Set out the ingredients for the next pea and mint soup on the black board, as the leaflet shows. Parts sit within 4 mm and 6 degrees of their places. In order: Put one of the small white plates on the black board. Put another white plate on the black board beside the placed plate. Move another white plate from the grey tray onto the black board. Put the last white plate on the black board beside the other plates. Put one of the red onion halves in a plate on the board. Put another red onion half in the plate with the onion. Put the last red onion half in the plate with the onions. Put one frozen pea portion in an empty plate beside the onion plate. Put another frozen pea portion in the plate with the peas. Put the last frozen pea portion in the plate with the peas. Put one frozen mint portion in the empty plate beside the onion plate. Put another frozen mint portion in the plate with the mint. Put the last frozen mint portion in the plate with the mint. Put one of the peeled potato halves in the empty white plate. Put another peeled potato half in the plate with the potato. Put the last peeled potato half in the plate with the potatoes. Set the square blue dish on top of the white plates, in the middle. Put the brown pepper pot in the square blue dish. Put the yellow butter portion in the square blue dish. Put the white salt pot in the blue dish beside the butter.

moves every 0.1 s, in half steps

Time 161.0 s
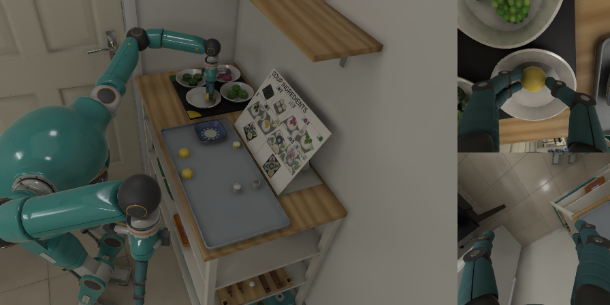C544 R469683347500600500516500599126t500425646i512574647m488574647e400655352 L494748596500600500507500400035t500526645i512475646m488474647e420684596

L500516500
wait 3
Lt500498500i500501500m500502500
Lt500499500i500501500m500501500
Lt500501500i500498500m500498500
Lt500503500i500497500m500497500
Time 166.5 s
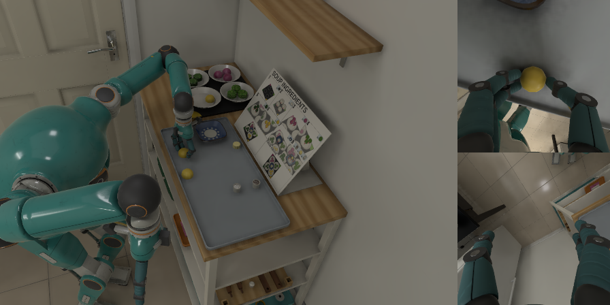C544 R469683347500600500516500599126t500425646i512574647m488574647e400654352 L471755511500600500564500423037t500527645i512473646m488473646e451695583

L500484500500498500500m500506499
L500458500500494500500t500496499m500504499e497480497
L500436506500486500500e490470499
L502424520500474500500
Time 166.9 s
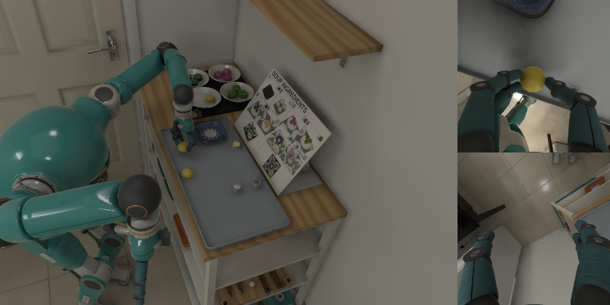C544 R469683347500600500516500599126t500425646i512574647m488574647e400655352 L471745512500600500570500428035t500526645i512474646m488473646e450692583

L505430542500466500500
L507448566500462500500
L510470584500462500500
L510488590500462500500
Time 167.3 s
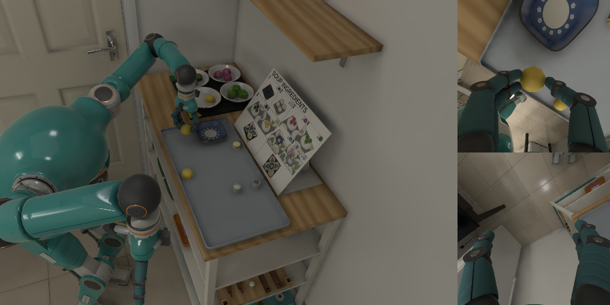C544 R469683347500600500516500599126t500425646i512574647m488574647e400655352 L473735527500600500587500450035t500526645i512474646m488473646e438687590

L511498592502464501500
L511500592502464501500
L511500592500462500500
L509500592500462500500
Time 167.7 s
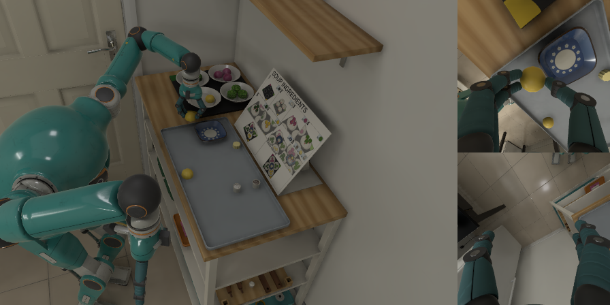C544 R469683347500600500516500599126t500425646i512574647m488574647e400655352 L475735544499600500596500472035t500526645i512474646m488473646e421683595

L509500592502464501500
L509500592503464499500e456494506
L509500592503462499500
L509498592500462500500
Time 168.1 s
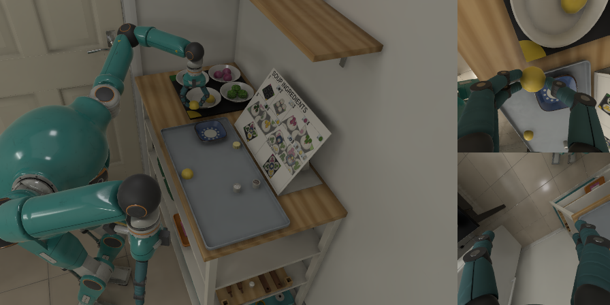C544 R469683347500600500516500599126t500425646i512574647m488574647e400654352 L478735566500600500600500503035t500526645i512474646m488473646e411681597

L509500592500464500500
L512500590502464501500
L512500590503462499500
L509502592503462499500
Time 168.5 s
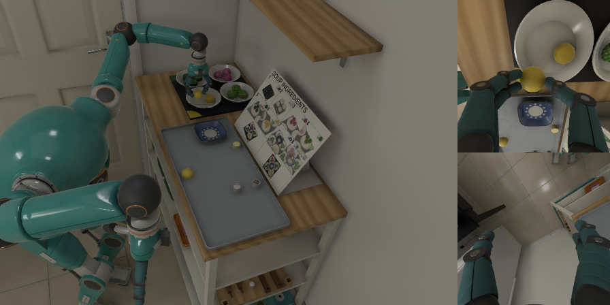C544 R469683347500600500516500599126t500425646i512574647m488574647e400654352 L481735586500600500595500531035t500526645i512474646m488473646e408680597

L508508589500464500500e499506502
L509516581500466500500
L509524562503470499500
L505532535503478499500
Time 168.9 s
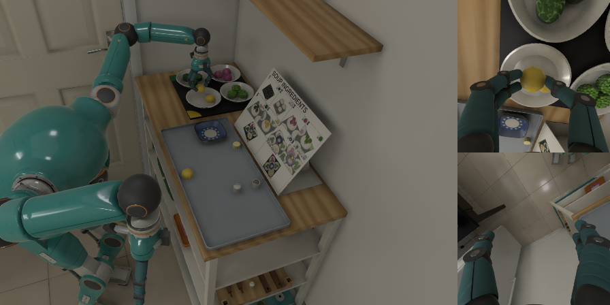C544 R469683347500600500516500599126t500425646i512574647m488574647e400654352 L483739601500600500585500552035t500526645i512474646m488473646e408681597

L502528513502486501500
L499514502
L500504500500498500500
hold
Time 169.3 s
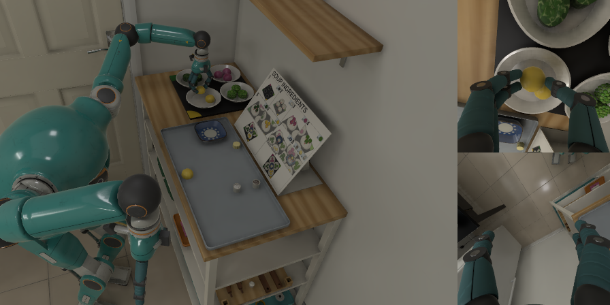C544 R469683347500600500516500599126t500425646i512574647m488574647e400654352 L483742602499600500583500556035t500526645i512474646m488473646e409681597

hold
L499518497
L499536497
L500538500
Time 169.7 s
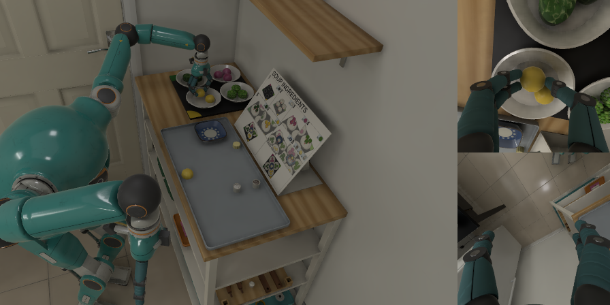C544 R469683347500600500516500599126t500425646i512574647m488574647e400654352 L483747602499600500583500556035t500526645i512474646m488473646e409681597

L500530500
L500518500
hold
L500500500
hold
Lt500497500i500502500
Lt500499500i500501500m500501500
Lt500501500i500499500m500499500
Lt500502500i500498500m500498500
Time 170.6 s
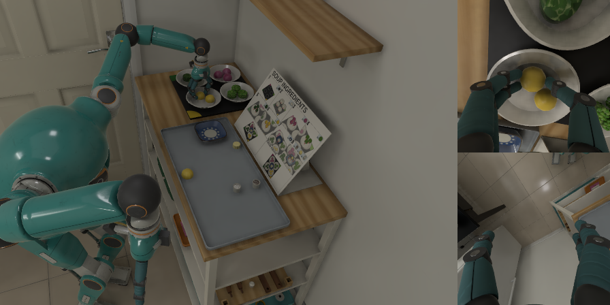C544 R469683347500600500516500599126t500425646i512574647m488574647e400654352 L483750602500600500583500556037t500527645i512473646m488473646e409681597

Lt500503500i500496500m500496500
Lt500504500i500496500m500496500
Lm500498500
Lt500503500m500499500
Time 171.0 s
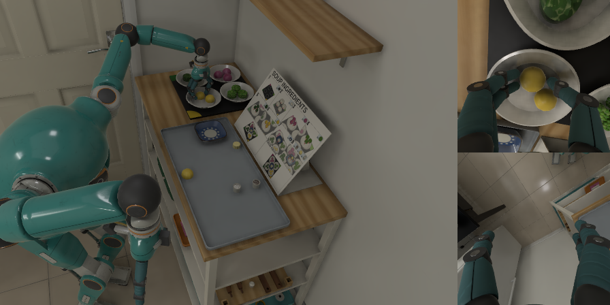C544 R469683347500600500516500599126t500425646i512574647m488574647e400654352 L483750602500600500583500556044t500531645i512469646m488469646e409681597

L500496500
L500472500500504500500
L500444494500510500500m500499500
L499434466500522500500
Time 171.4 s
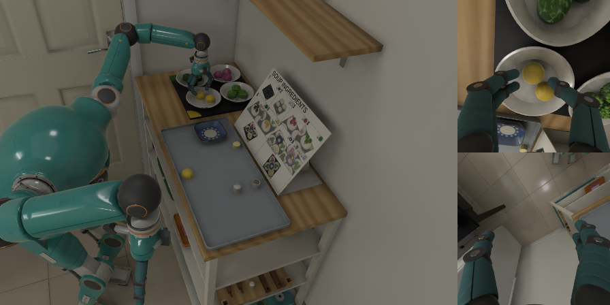C544 R469683347500600500516500599126t500425646i512574647m488574647e400654352 L483744601500600500585500553046t500532645i512469646m488469646e409680597

L498442436500532500500
L497464415500538500500e499504502
L497484402500538500500e506508502
L496496398500538500500
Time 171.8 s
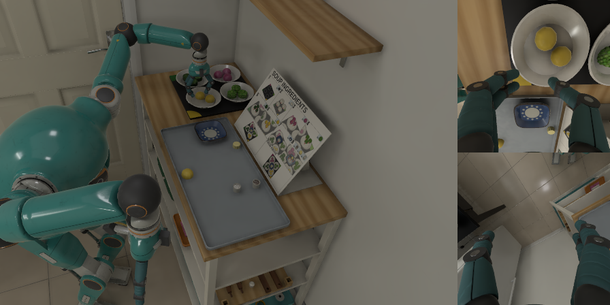C544 R469683347500600500516500599126t500425646i512574647m488574647e400655352 L482736582500600501596500527046t500532645i512469646m488469646e408681597

L496498398499540502500
L496500398497540501500
L496502398497538501500
L496500398498538499500
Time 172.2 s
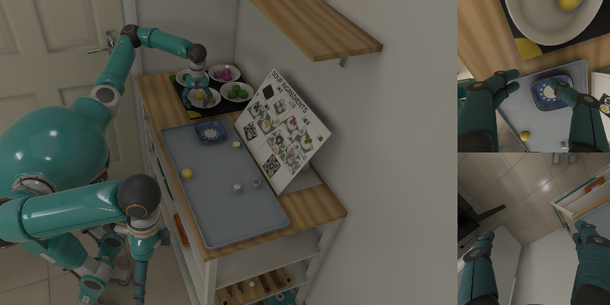C544 R469683347500600500516500599126t500425646i512574647m488574647e400655352 L480736562500600501600500501046t500532645i512469646m488468646e414682596

L496500398498540499500
L496500398500540500500
L497500396499538502500
L497500396497538501500
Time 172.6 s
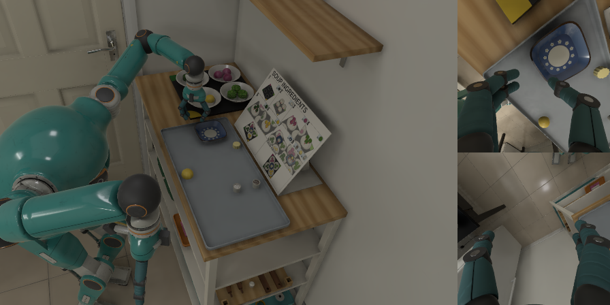C544 R469683347500600500516500599126t500425646i512574647m488574647e400655352 L479735538500600501595500469046t500532645i512469646m488468646e428685594

L496502398498538499500e580514470
L496500398500538500500e582508462
L496500398500540500500e589512450
L496502398497540501500
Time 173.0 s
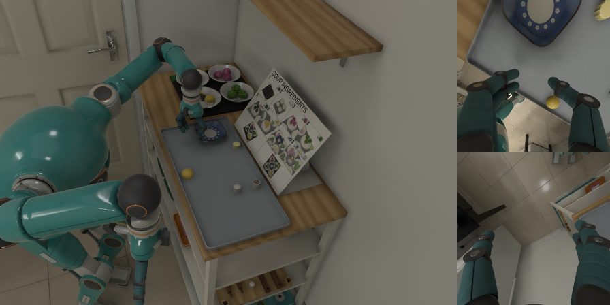C544 R469683347500600500516500599126t500425646i512574647m488574647e400655352 L478736516500600501582500442046t500532645i512469646m488468646e446688585

L496500398497538501500
L495500397500538500500
L494502399500538500500
L496510406498536499500
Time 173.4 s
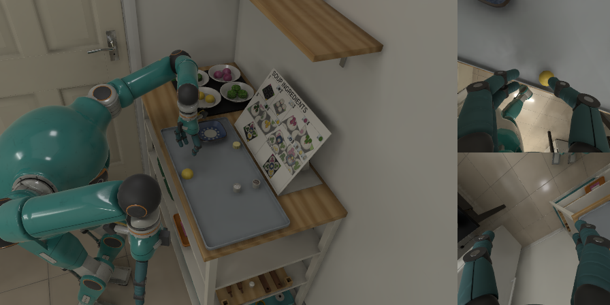C544 R469683347500600500516500599126t500425646i512574647m488574647e400655352 L477736497500600501565501424046t500532645i512469646m488468646e464692569

L496520417498534499500e549508428
L498530444498526499500
L498532474500518500500
L499522491500510500500
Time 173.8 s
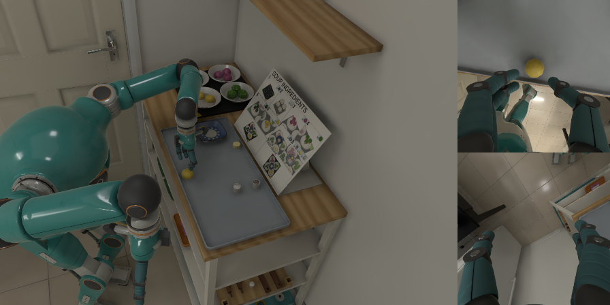C544 R469683347500600500516500599126t500425646i512574647m488574647e400655352 L476742484500600501548500412046t500532645i512469646m488468646e471694558

L501510498
hold
hold
L502516501t500505500i500495500m500496500
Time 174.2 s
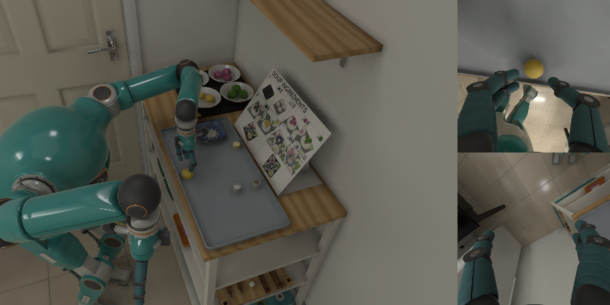C544 R469683347500600500516500599126t500425646i512574647m488574647e400655352 L476742484500600500547500412046t500532645i512469646m488468646e472695558

L504534501t500507500i500493500m500493500
L504544501m500494500
L502542501
L499534502
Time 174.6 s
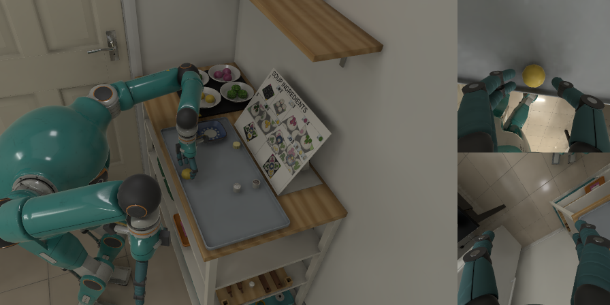C544 R469683347500600500516500599126t500425646i512574647m488574647e400655352 L477751484500600500547500412059t500539645i512463646m488462646e472699558

L500526500497500501500
L500514500
hold
L500500500
hold
Lt500496500i500504500m500504500
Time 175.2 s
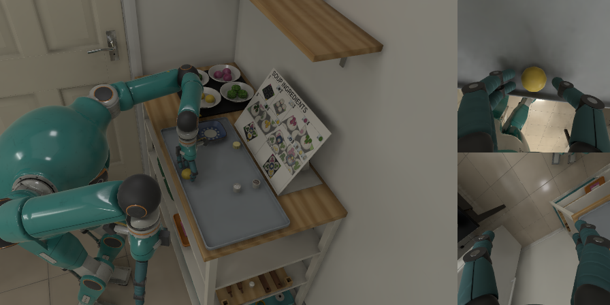C544 R469683347500600500516500599126t500425646i512574647m488574647e400655352 L477754484500600499547500412059t500539645i512462646m488462646e472701559

Lt500488500i500512500m500512500
Lt500488500m500512500
Lt500489500i500511500m500512500
Lt500497500i500503500m500503500
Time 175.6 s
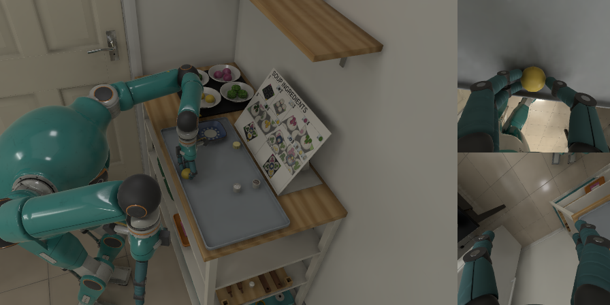C544 R469683347500600500516500599126t500425646i512574647m488574647e400655352 L477754484500600499547500412036t500527646i512474646m488474647e472701559

Lt500494498i500504499m500504499
L500496500t500494498m500504499
L500474500t500493498i500505499m500506498
L501448503501498498500t500495499i500504500
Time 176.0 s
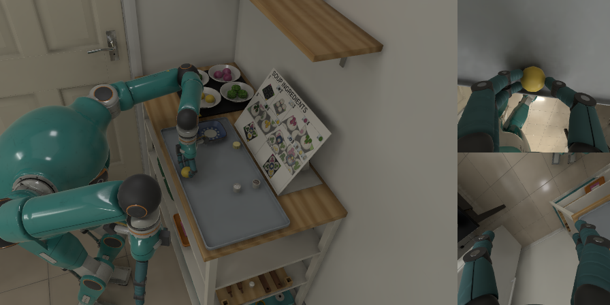C544 R469683347500600500516500599126t500425646i512574647m488574647e400655352 L477750484500600499547499412034t500526645i512475646m488474646e472700559

L502426520501490498500t500496499i500503500m500505499
L501422540500484500500m500504499
L504440569499482502500
L505466592502482501500e440472573
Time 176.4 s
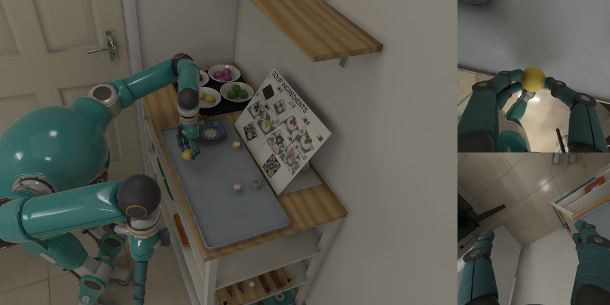C544 R469683347500600500516500599126t500425646i512574647m488574647e400655352 L478737495500600499557499418034t500526645i512475647m488474646e467693566

L505486605502482501500
L505496605500482500500
L506500608500482500500
L506500608502482501500
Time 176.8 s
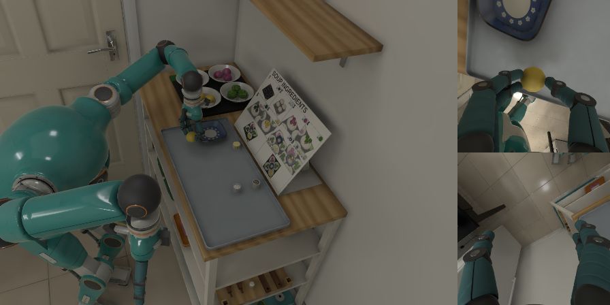C544 R469683347500600500516500599126t500425646i512574647m488574647e400655352 L479736518500600499568499426034t500526645i512475647m488474646e449690583

L506500608502482501500
L507500606502482501500
L507500606500482500500
L506500608501482498500
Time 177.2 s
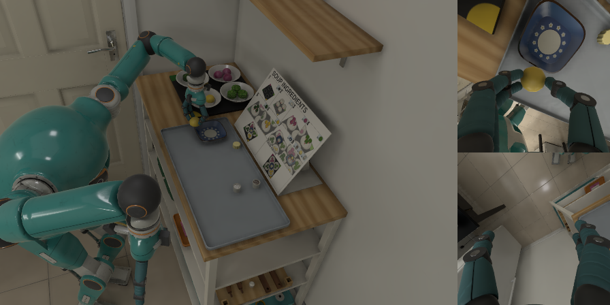C544 R469683347500600500516500599126t500425646i512574647m488574647e400655352 L481736541500600499577500436034t500526645i512475647m488474646e431686593

L504500607503482499500
L505500605502482501500
L507500606502482501500
L504500607502482501500e456492506
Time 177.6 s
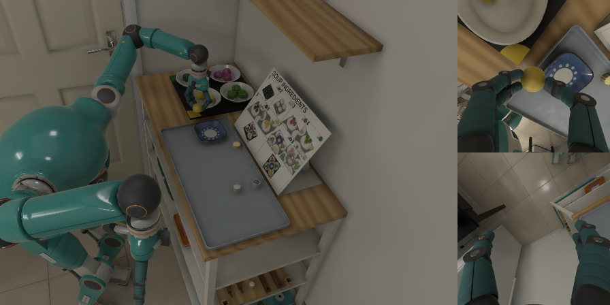C544 R469683347500600500516500599126t500425646i512574647m488574647e400655352 L482736560500600500584500446034t500526645i512475647m488474646e417682596

L504500607502482501500
L505502603501482498500
L505512592503484499500
L504520575502486501500
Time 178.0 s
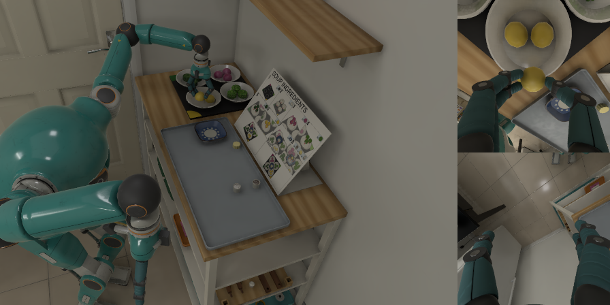C544 R469683347500600500516500599126t500425646i512574647m488574647e400655352 L484737584500600500591500458034t500526645i512475647m488474646e410680596

L503528547502490501500t500495499i500503499
L501532523500492500500t500496499
L499520508
hold
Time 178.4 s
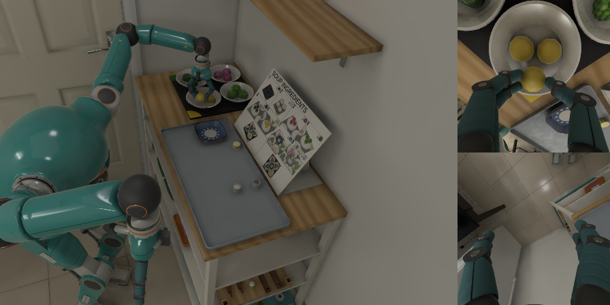C544 R469683347500600500516500599126t500425646i512574647m488574647e400655352 L484742589500600500593500462034t500526645i512476646m488474646e410680596

L501500498503500499500
hold
hold
L502516501
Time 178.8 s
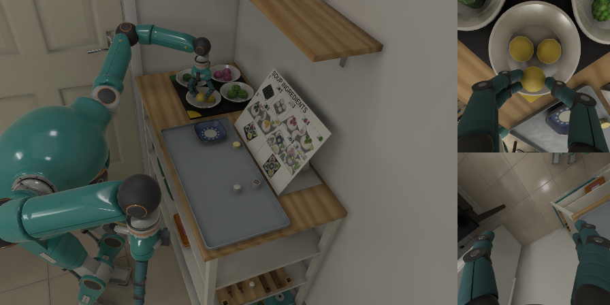C544 R469683347500600500516500599126t500425646i512574647m488574647e400655352 L484743589500600501593500463034t500526645i512476646m488474646e410680596

L501534503
L500536500
L500528500
L500516500
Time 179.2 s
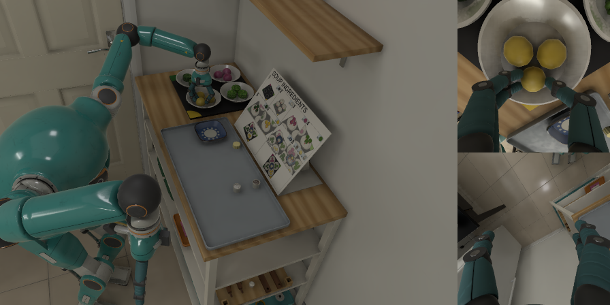C544 R469683347500600500516500599126t500425646i512574647m488574647e400655352 L484749589500600501593500463034t500526645i512476646m488474646e411680596

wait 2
Li500502499m500503499
Lt500499500i500501500m500501500
Lt500501500i500499500m500499500
Lt500502500i500498500m500498500
Lt500503500i500496500m500496500
Lt500504500i500495500m500495500
Lm500497500
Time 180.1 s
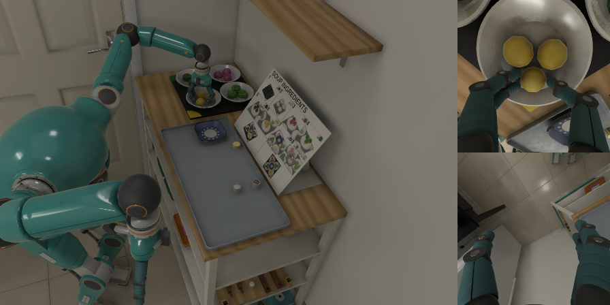C544 R469683347500600500516500599126t500425646i512574647m488574647e400655352 L484750589500600501593500462043t500530645i512471646m488470646e411680596

Lt500503500i500497500
L500496500m500499500
L500482500
L500464500498500499500
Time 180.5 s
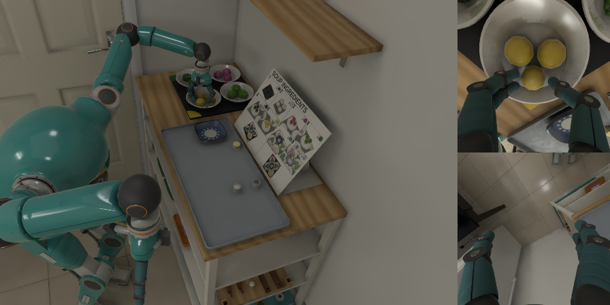C544 R469683347500600500516500599126t500425646i512574647m488574647e400655352 L484748589500600501593500462046t500532645i512469646m488469646e410680596

L500456500
L500458500
L500474500499500502500
hold
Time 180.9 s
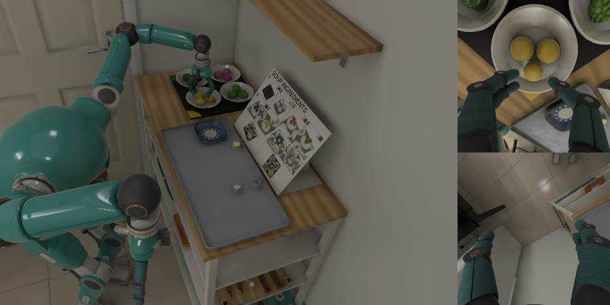C544 R469683347500600500516500599126t500425646i512574647m488574647e400655352 L484740589500600500593500462046t500532645i512469646m488469646e410680596

hold
hold
L505486485500498500500t500509500i500491500m500491500e506508502
L511472466500492500500t500517500i500483500m500483500e514510503
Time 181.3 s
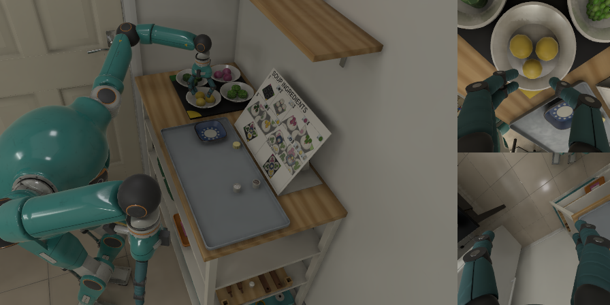C544 R469683347500600500516500599126t500425646i512574647m488574647e400655352 L485738587500600500593500464055t500537645i512465647m488465647e410680596

L517476444500480500500t500524500i500476500m500476500
L519488430500470500500t500526500i500475500m500473500
L522496423500466500500t500527500i500472500m500473500
L524498422498464499500t500521498i500477498m500478498
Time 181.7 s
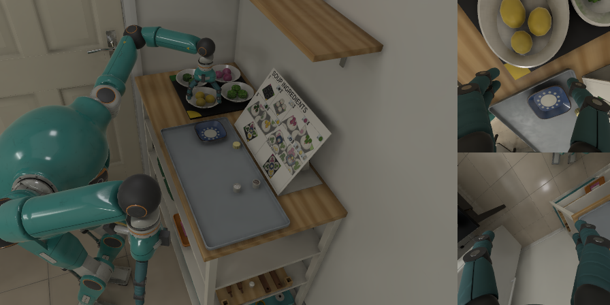C544 R469683347500600500516500599126t500425646i512574647m488574647e400654352 L489736572500600500599500484120t500569646i512432647m488432647e417682596

L524500424499462497500
L522500423501462498500t500506498
L522502423500464500500
L522504421498464499500
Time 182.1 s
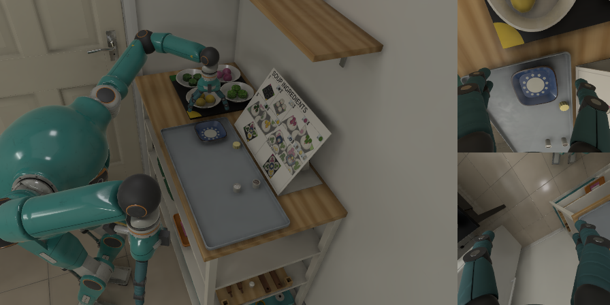C544 R469683347500600500516500599126t500425646i512574647m488574647e400654352 L493736555500600500599500511126t500578644i512424645m488424645e428686594

L521510425498464499500
L518516432500466500500
L513526456500474500500
L508530477500480500500
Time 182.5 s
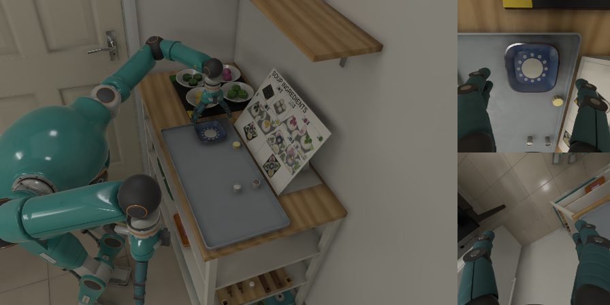C544 R469683347500600500516500599126t500425646i512574647m488574647e400654352 L496740543500600501594499533126t500578644i512424645m488424645e438690590

L503522492
L501508498498496499500
L500500500
L500500500500500500500
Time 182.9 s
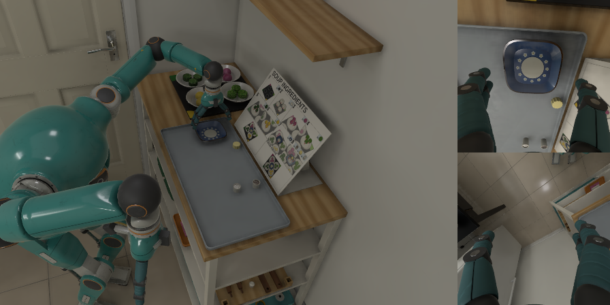C544 R469683347500600500516500599126t500425646i512574647m488574647e400654352 L497742543501600500593500536126t500578644i512424645m488424645e439690590

L500500500
hold
L500502500
L497518501
L494536500
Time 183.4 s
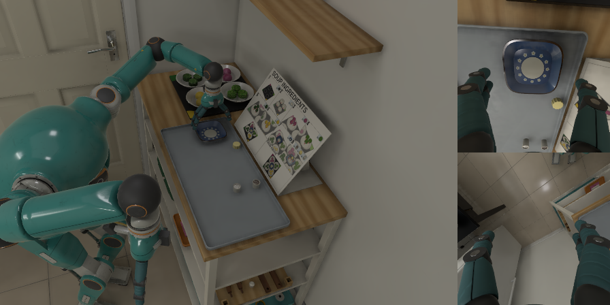C544 R469683347500600500516500599126t500425646i512574647m488574647e400654352 L496743543500600500593500536126t500578644i512424645m488424645e439691590

L494546500
L496546499
L500538500
L500528500
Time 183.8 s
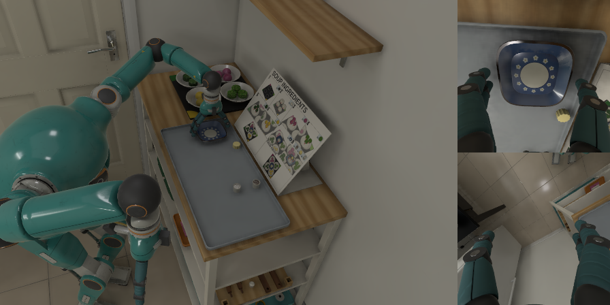C544 R469683347500600500516500599126t500425646i512574647m488574647e400654352 L496751543500600500593500536126t500578644i512424645m488424645e438692591

L500516500
hold
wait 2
Lt500488502i500508501m500509501
Lt500484502i500512501m500512501
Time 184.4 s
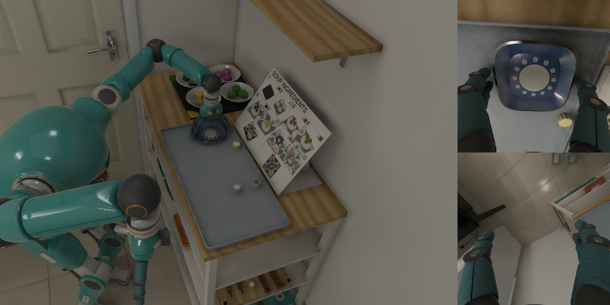C544 R469683347500600500516500599126t500425646i512574647m488574647e400654352 L496754543500600500593500536126t500578644i512424645m488424645e439693591

Li500511501m500511501
Lt500498501i500500501m500500501
Lt500499502i500502502m500502502
Lt500494503i500506503m500506503
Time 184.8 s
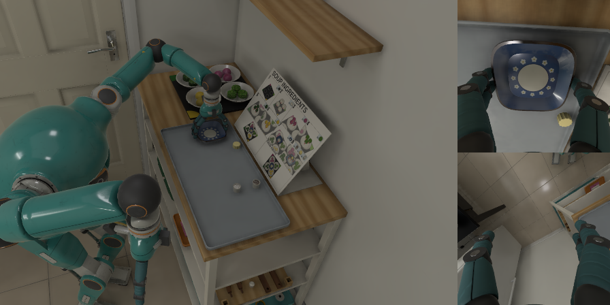C544 R469683347500600500516500599126t500425646i512574647m488574647e400654352 L496754543500600500593500536120t500569646i512431647m488431647e438693591

L500498500t500492503i500508503m500508503
L500494500t500490502i500508502m500509502
L500476500m500508501
L500452500e496486499
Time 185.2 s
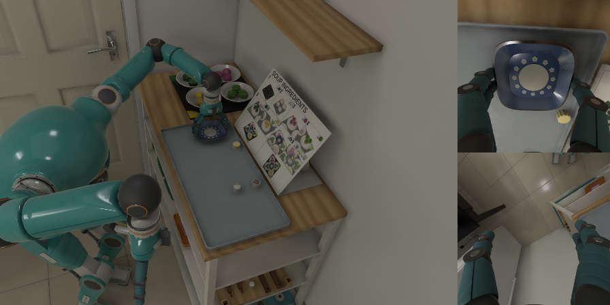C544 R469683347500600500516500599126t500425646i512574647m488574647e400654352 L496752543500600500593500536117t500568646i512433648m488433647e438692591

L500432513e489480501
L500422538e480478504
L500432568e467480510
L500458593499500502500e459482514
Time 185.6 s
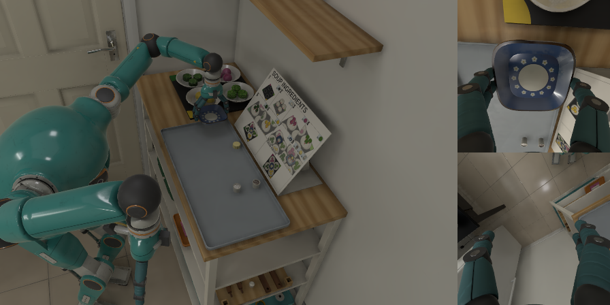C544 R469683347500600500516500599126t500425646i512574647m488574647e400655352 L496737550500600500593500536118t500568646i512433647m488433647e434688592

L502482608
L502494613
L501500610
L501500610
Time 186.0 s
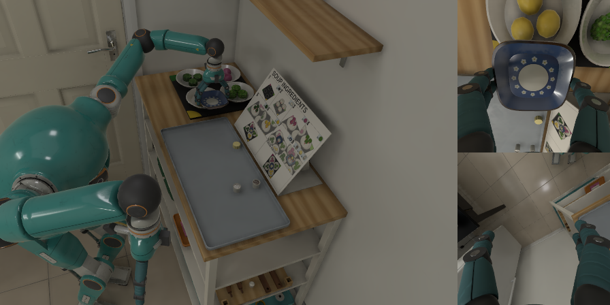C544 R469683347500600500516500599126t500425646i512574647m488574647e400654352 L497735577500600499593501536118t500568646i512433647m488433647e425685595

L500500612
L502500613
L503498611
L501498610502500501500
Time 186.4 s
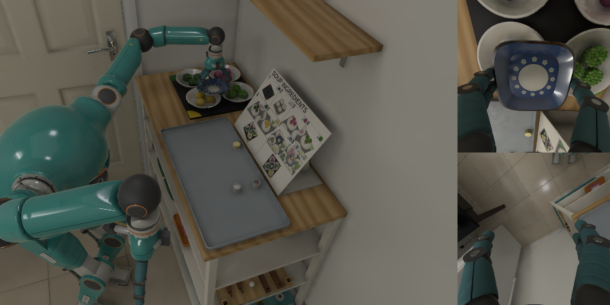C544 R469683347500600500516500599126t500425646i512574647m488574647e400654352 L498735601500600499593501536118t500568646i512433647m488433647e423685595

L501500604
L500502593
L500506574
L501510555
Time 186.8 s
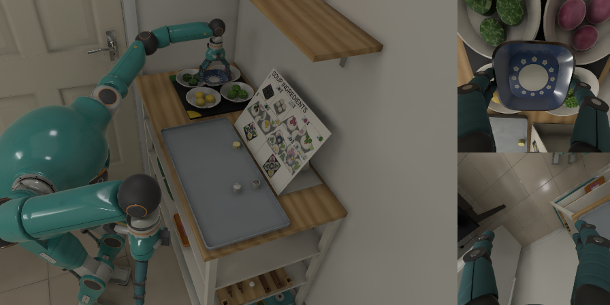C544 R469683347500600500516500599126t500425646i512574647m488574647e400654352 L498736619500600499593501536118t500568646i512433647m488433647e428687594

L501510534
hold
hold
hold
